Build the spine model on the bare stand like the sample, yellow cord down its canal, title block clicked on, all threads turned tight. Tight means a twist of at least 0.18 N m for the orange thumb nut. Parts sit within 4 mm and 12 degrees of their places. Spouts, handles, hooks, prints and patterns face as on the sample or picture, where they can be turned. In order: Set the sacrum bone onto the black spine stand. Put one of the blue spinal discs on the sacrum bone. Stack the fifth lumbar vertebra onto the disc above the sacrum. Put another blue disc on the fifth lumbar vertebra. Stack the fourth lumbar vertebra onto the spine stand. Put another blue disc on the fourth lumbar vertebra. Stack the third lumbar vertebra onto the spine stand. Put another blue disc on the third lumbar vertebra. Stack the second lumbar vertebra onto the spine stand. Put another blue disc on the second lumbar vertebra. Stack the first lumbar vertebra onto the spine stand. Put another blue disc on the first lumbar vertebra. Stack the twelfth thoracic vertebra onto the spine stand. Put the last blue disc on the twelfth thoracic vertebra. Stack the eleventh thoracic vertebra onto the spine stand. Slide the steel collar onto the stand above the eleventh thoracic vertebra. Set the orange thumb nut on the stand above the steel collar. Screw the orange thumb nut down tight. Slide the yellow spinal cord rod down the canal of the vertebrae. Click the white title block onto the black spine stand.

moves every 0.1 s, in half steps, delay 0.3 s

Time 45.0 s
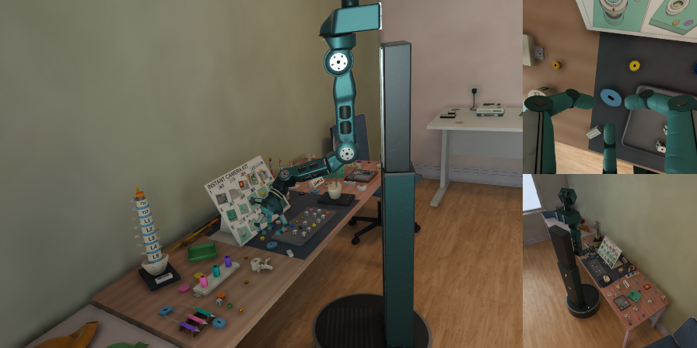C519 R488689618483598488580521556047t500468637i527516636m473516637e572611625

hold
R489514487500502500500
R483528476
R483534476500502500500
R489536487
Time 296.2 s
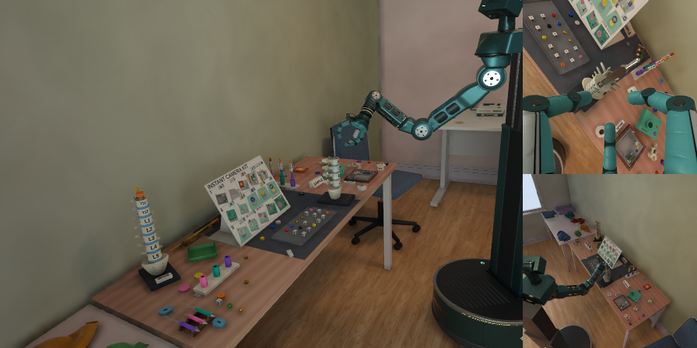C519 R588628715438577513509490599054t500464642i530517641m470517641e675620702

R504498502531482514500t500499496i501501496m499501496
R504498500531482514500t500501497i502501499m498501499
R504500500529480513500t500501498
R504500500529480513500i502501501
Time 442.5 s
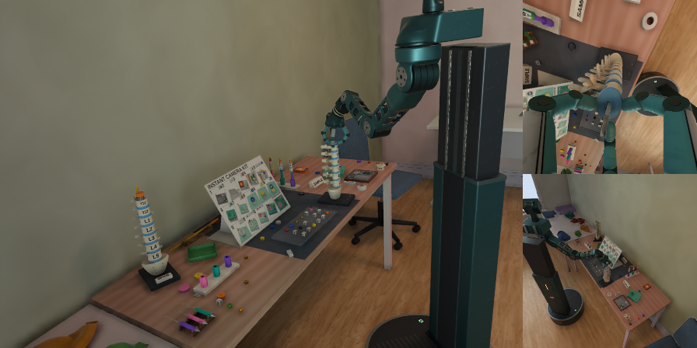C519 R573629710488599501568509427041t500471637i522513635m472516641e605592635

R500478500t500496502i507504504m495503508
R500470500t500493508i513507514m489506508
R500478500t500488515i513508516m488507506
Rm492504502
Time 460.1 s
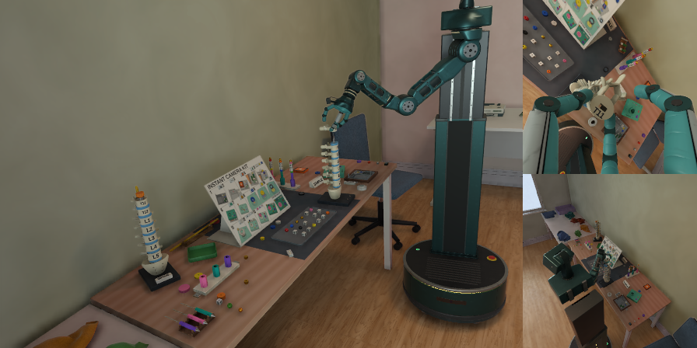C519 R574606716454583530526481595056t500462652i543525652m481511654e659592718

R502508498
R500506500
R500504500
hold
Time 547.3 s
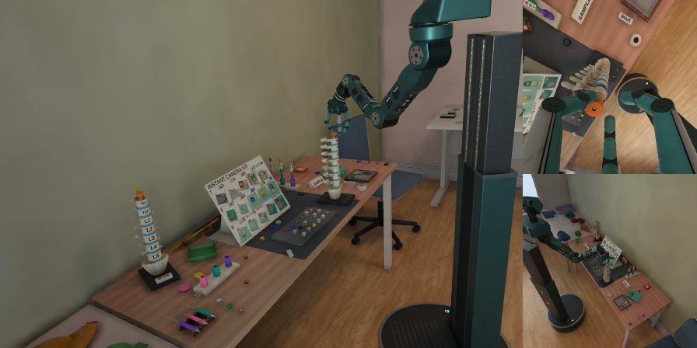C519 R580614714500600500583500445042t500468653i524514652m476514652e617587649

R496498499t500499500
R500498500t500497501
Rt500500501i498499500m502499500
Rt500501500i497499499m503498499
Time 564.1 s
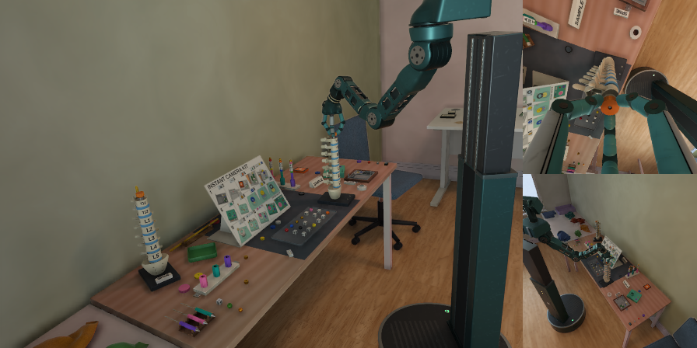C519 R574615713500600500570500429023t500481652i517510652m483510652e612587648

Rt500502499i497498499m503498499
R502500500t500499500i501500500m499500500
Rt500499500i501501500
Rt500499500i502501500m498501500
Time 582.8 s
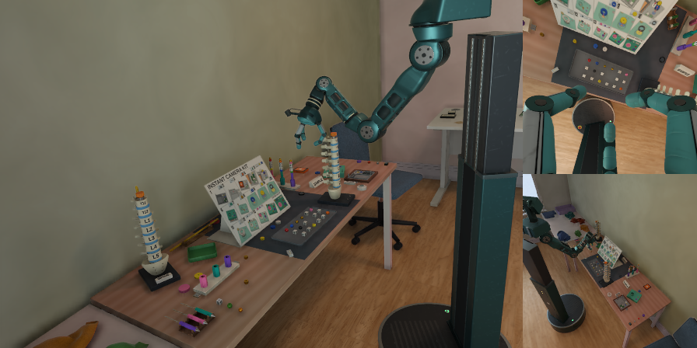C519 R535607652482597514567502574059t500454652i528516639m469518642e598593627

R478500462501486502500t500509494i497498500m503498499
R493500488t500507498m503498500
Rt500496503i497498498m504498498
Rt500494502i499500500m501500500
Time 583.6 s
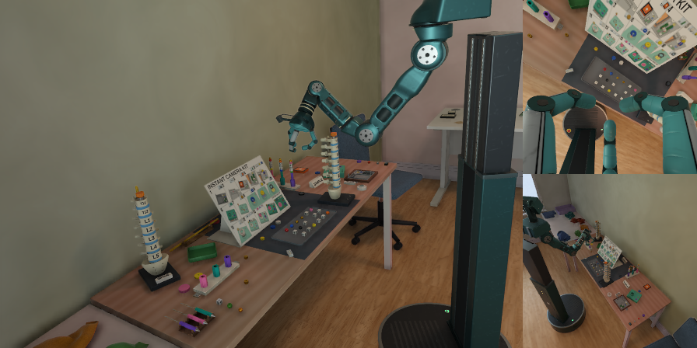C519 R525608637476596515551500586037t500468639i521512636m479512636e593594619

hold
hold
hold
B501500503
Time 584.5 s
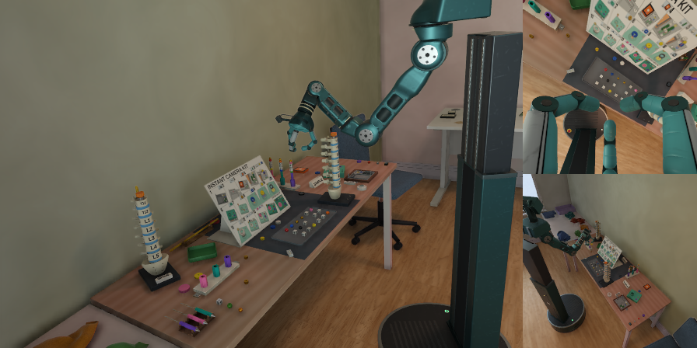C519 R524607635475596514550500587034t500475636i521512636m478513636e592594618

R497502497 B532502570
B534502576
R502500496 B535503578
B535503578
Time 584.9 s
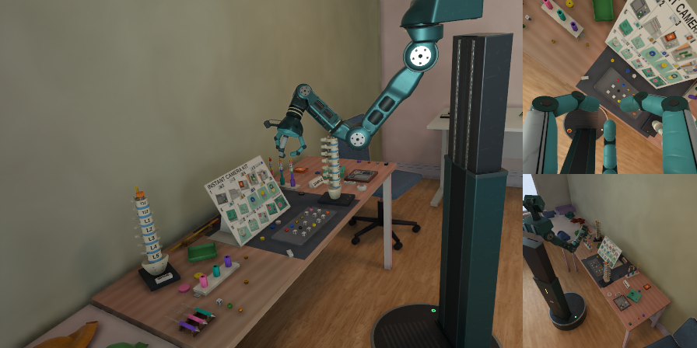C519 R510607615473596510537500593034t500475636i521512636m478513636e580594608

B533502573
B531502566
B527502560
B522501551
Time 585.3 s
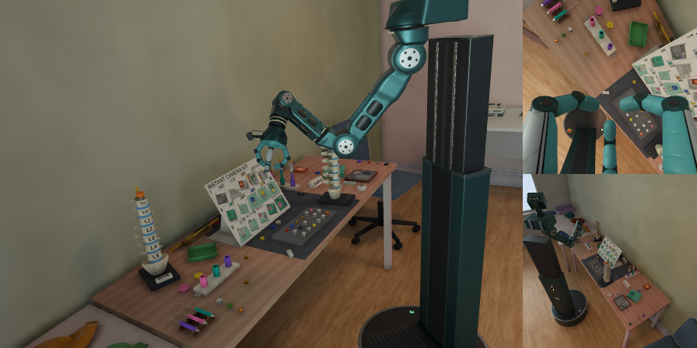C519 R494608580472596504515500599034t500475636i521512636m478513636e564594590

R503498503 B516501536
B510501523
R503498506 B505501509
R501498507 B507501495
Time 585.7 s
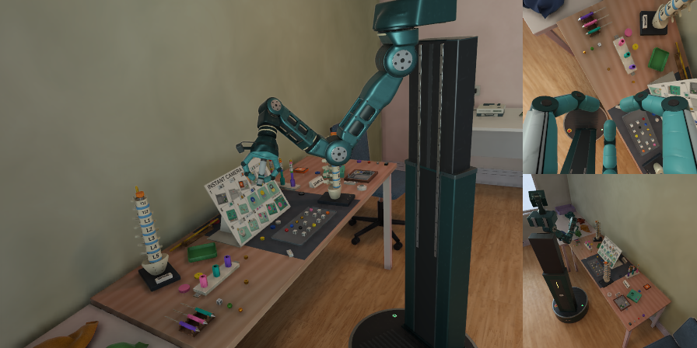C519 R487608551472596500498500600034t500475636i521512636m478513636e554594573

B515500483
B527500471
R492504497500500500500 B539499460
B548498451
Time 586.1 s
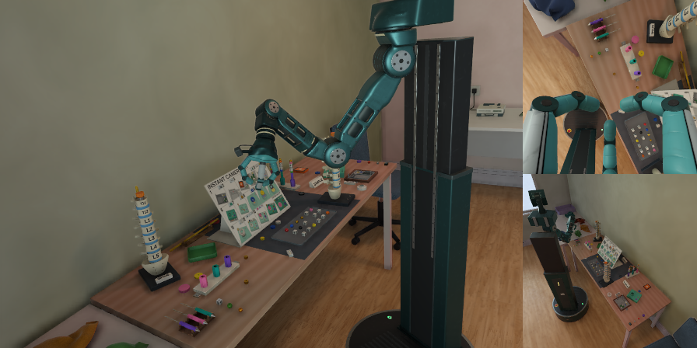C519 R486608545472596498494500600034t500475636i521512636m478513636e552594569

R490506499 B556497442
B562497437
B567496433
B570495429
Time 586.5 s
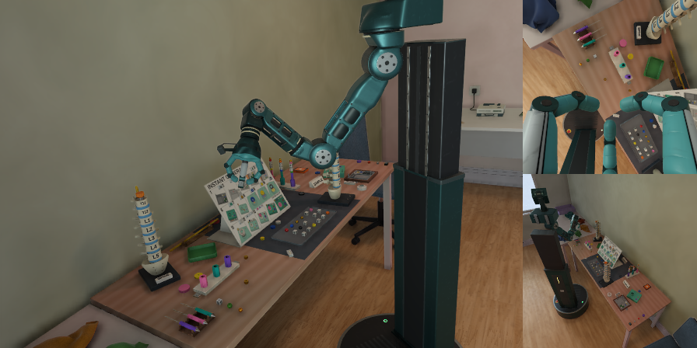C519 R470607553471596501504500600034t500475636i521512636m478513636e538594570

B571495427
B570495430
B567496434
B562496439
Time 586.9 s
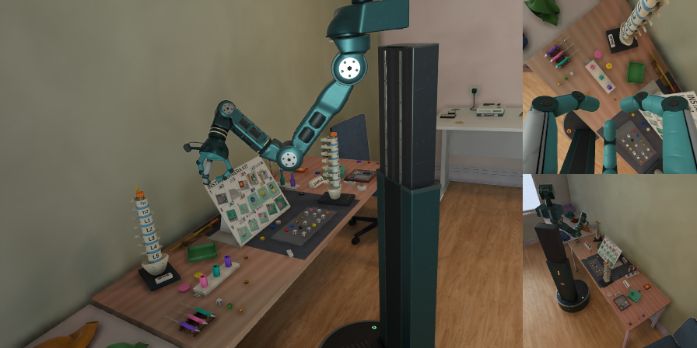C519 R442607571472596507523500597034t500475636i521512636m478513636e512594575

B556497445
B548497453
B538498463
B528498474
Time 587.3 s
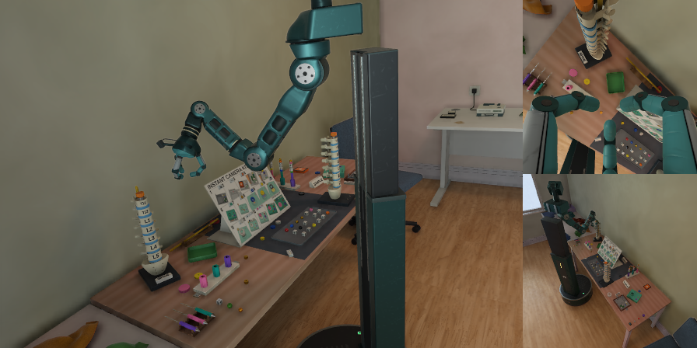C519 R416608595474596512541500591034t500475636i521512636m478513636e486594585

R505496497 B517499486
R505496495
hold
hold
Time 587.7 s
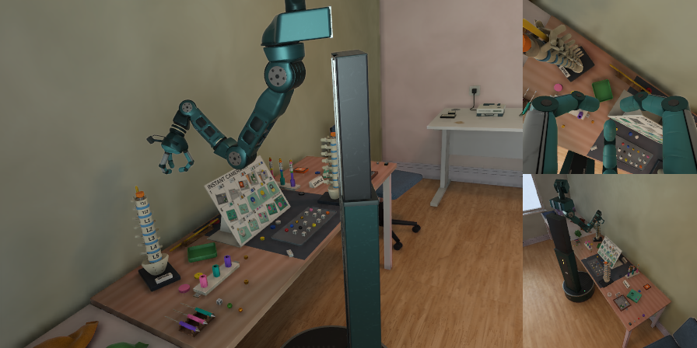C519 R403608612476596515551500586034t500475636i521512636m478513636e472594594

hold
hold
hold
hold
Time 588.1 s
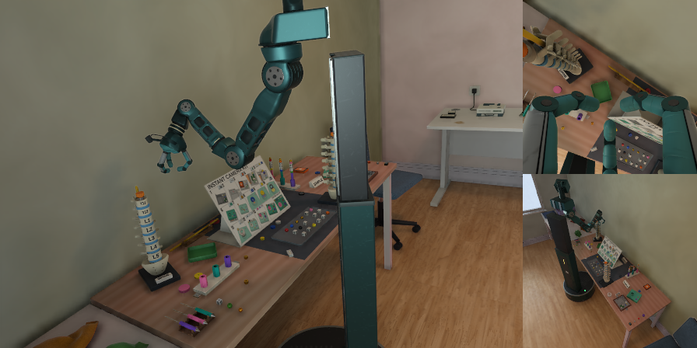C519 R403607612475596515552500586034t500475636i521512636m478513636e471594594

hold
hold
hold
R500508500e500508500
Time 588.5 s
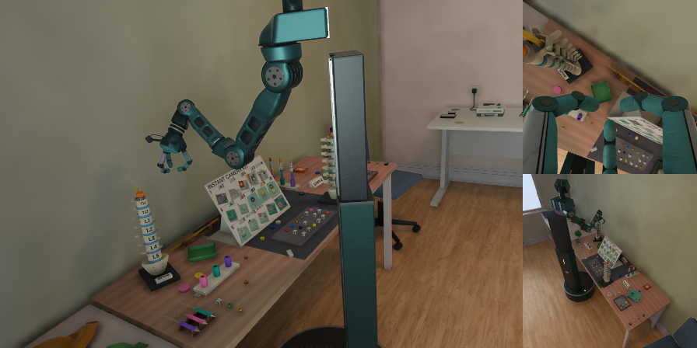C519 R402608613475596515552500585034t500475636i521512636m478513636e471594594

R498518500e500518500
R498530500e500530500
R500538500e500538500
R502548500e502544498
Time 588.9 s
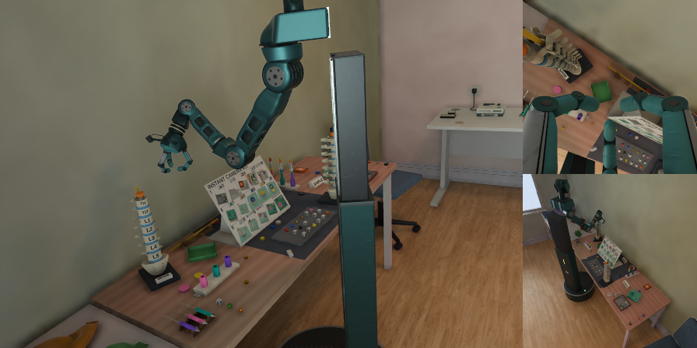C519 R403608613475596515552500585034t500475636i521512636m478513636e471595594

R502552500e505546497
R500548500e502544498
R500544500e500542500
R498542500e500542500
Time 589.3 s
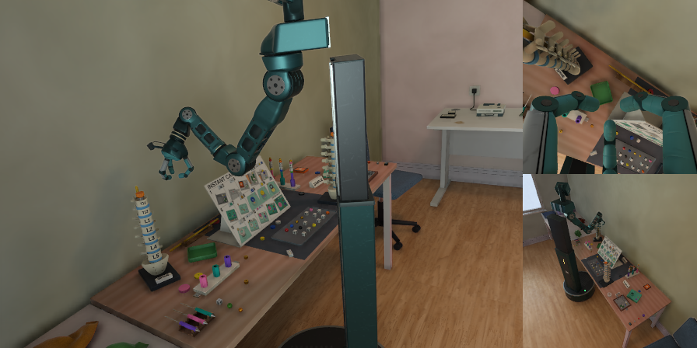C519 R402616613475596515552500585034t500475636i521512636m478513636e471602594

R500544500e500542500
R500542500e500542500
R500538500e498542502
R500542500e500544500
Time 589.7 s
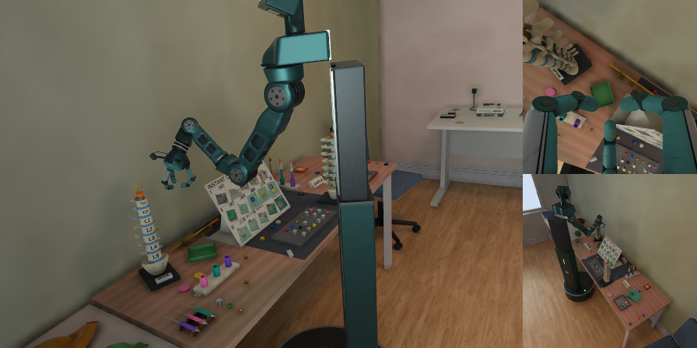C519 R402626613475596515552500585034t500475636i521512636m478513636e472611594

R500544500e500544500
R500544500e500544500
R500542500e500544500
R500542500e500544500
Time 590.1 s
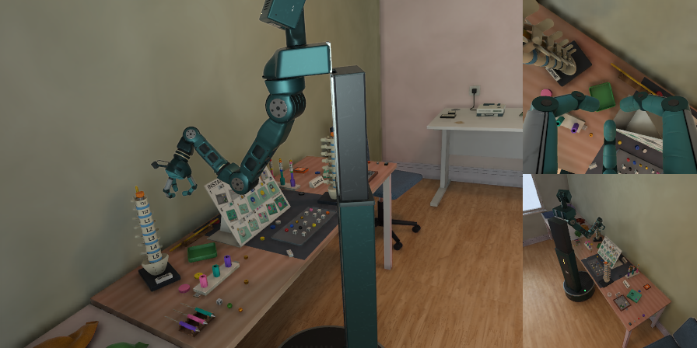C519 R402633613475596515552500585034t500475636i521512636m478513636e471620594

R500542500e500544500
R500542500e500544500
R500542500e500544500
R500544500e500544500
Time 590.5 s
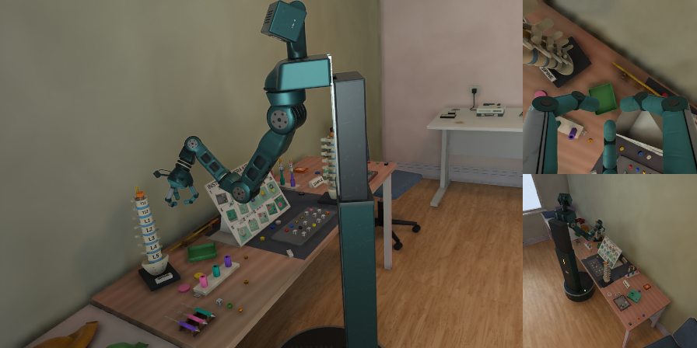C519 R402644613475596515552500585034t500475636i521512636m478513636e472629594

R500544500e500544500
R500540500e498542500
R500532500e495540503
R500520500e495528503
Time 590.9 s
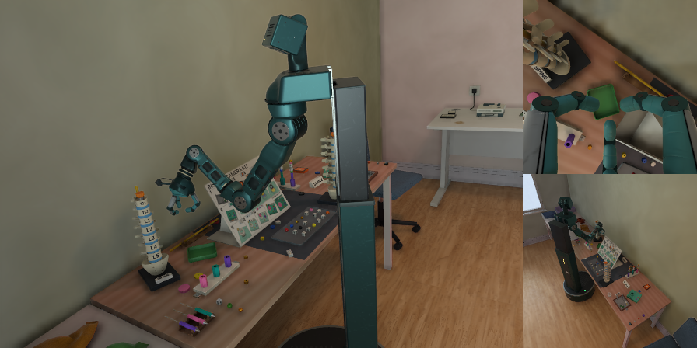C519 R402652613475596515552500585034t500475636i521512636m478513636e471638594

R500510500
R500502500
hold
hold
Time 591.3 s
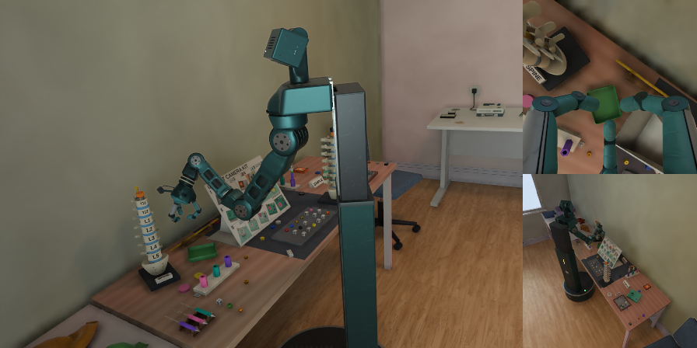C519 R402659613475596515552500585034t500475636i521512636m478513636e471646594

hold
R499516514510488502500t500504500i496498500m504498500
R498530526520476504500
R497536532523470507500t500504500
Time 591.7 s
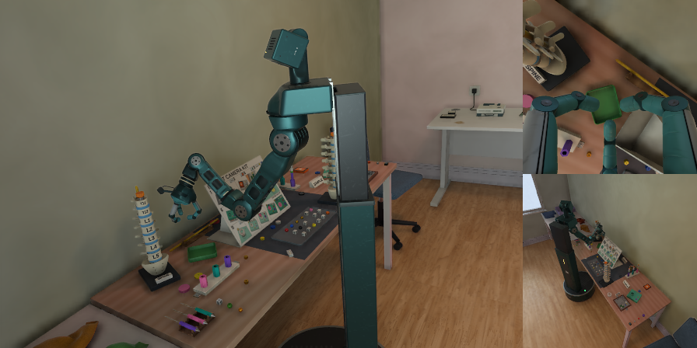C519 R402660613475596515552500585034t500475636i521512636m478513636e471646594

R495534530523468507500t500501498i497498498m503498498
R496532528523468507500t500501500i499500500m501500500
R497530524523468505500t500501499i497498498m503498498
R498530520521468507500t500504498i493496496m507496496
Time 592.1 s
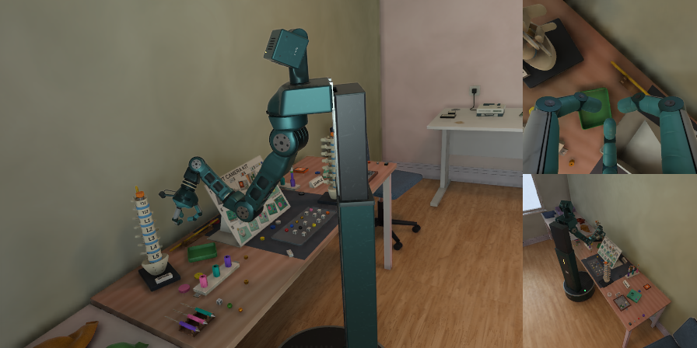C519 R402664617470593521540492591026t500478637i518510636m482511636e473648594

R496528518521468507500t500500501i501501501m499500501
R497526516519466506500
R495524513520466504500
R495522511520466504500
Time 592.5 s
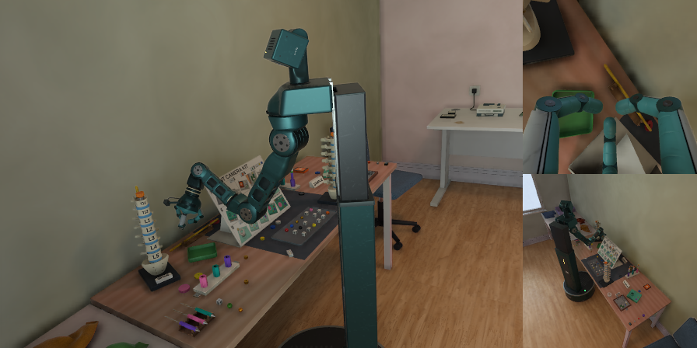C519 R401671622460587528519478596019t500480635i515508634m485509634e476650594

R494520509521466507500
R495518505521466507500
R495516505519466506500
R495512503520466504500
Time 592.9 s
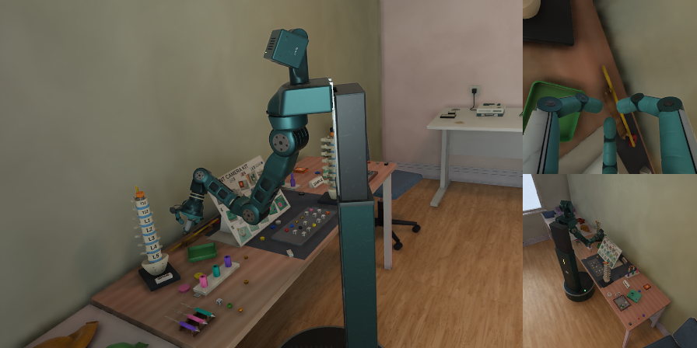C519 R400676625450582529497465594024t500480637i517510636m483510636e478651593

R495512503520466504500
R494510499520466504500
R494510499520468504500
R495508497520468504500
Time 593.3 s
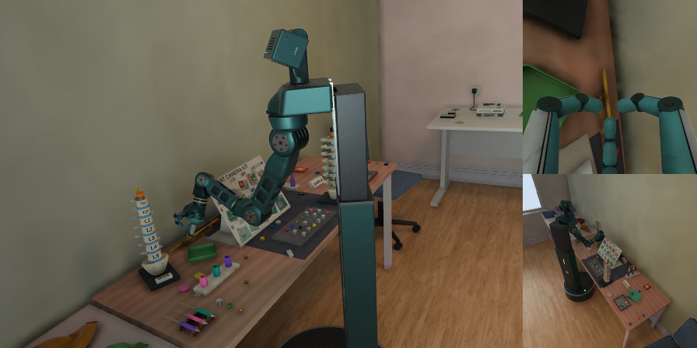C519 R398679626440575526477452584024t500480637i518510636m483510636e480652593

R495506497520466504500
R495506495520466502500
R495506495520466502500
R495504493520466502500
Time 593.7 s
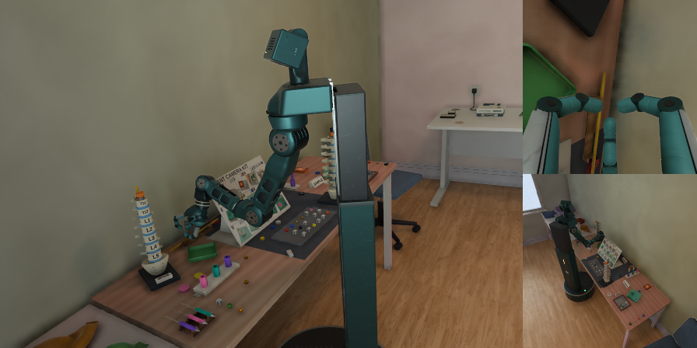C519 R397681626432570521460440569024t500480637i518510636m483510636e481653592

R497502495518466502500
R497504493518466502500
R495504495520466502500
R495504493520466500500
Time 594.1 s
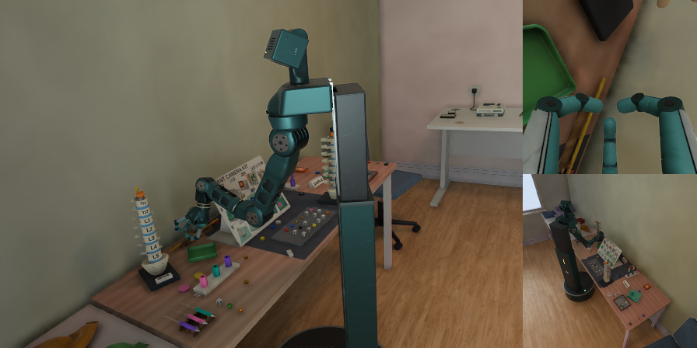C519 R396682625426566513447430548024t500480637i518510636m483510636e481653592

R495502493520466500500
R497502493518466500500
R497502495518466500500
R497502497520466500500
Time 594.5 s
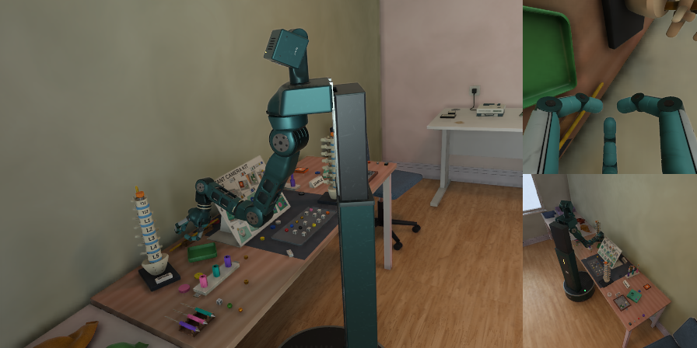C519 R395682623423564503438425523024t500480637i518510636m483510636e481653592

R495502497520466500500
R497502497521466498500
R497500497519468498500
R497500497513480499500
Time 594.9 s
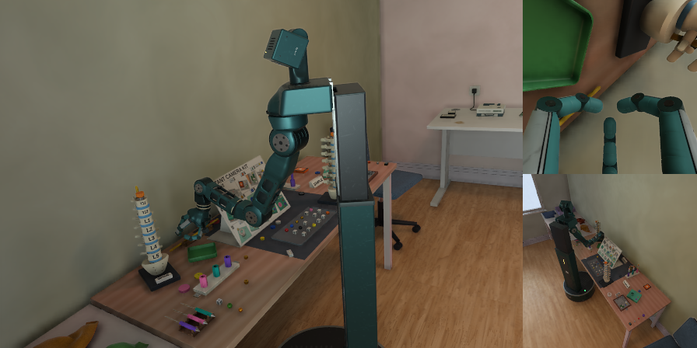C519 R394683622423564493436423497024t500480637i518510636m483510636e480652592

hold
R500500500
hold
hold
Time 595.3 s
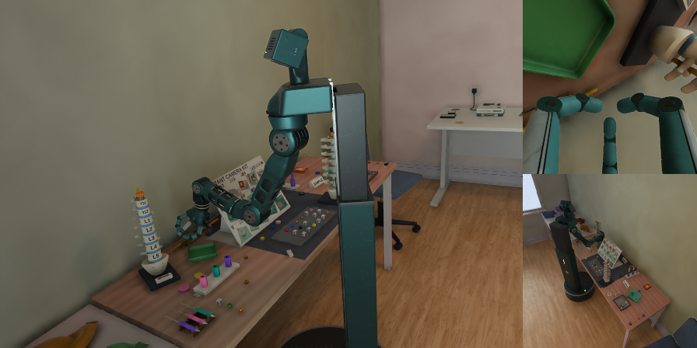C519 R393683621426566485439426474024t500480637i518510636m483510636e479652592

hold
hold
R502500502
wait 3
R498500500508486500500
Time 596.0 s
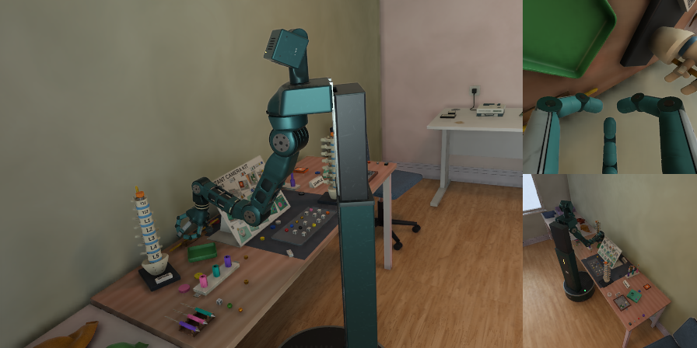C519 R393683621426566485439426474024t500480637i518510636m483510636e479652592

R496500499517474498500
R494500501521466498500
R496502501521466497500
R495502503521466497500
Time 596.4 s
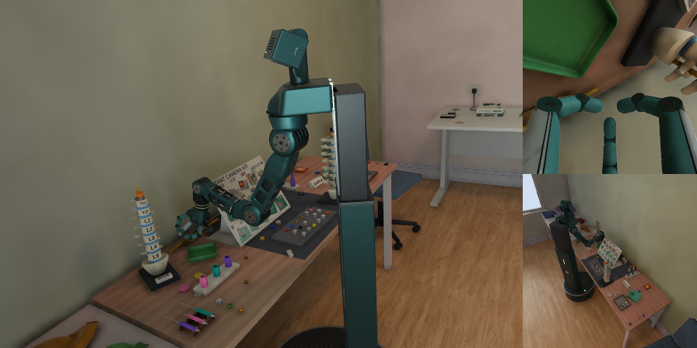C519 R394683621427566485439426473024t500480637i518510636m483510636e479652592

R496500501519466496500
R495500503519466496500
R495502503521468497500
R495502503521468497500
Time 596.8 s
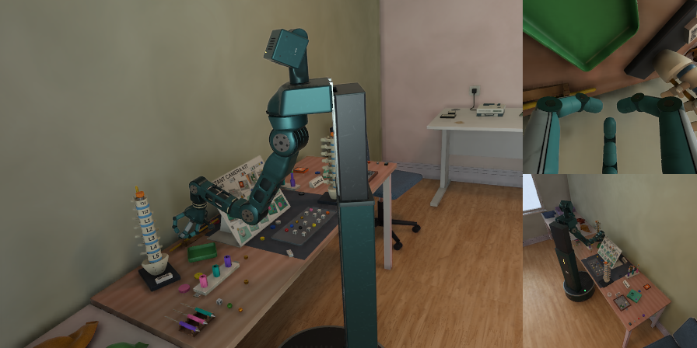C519 R393684621433571477448434446024t500480637i518510636m483510636e477650593

R496500501520466494500
R496500501520466494500
R495502503520468494500
R495502503520468494500
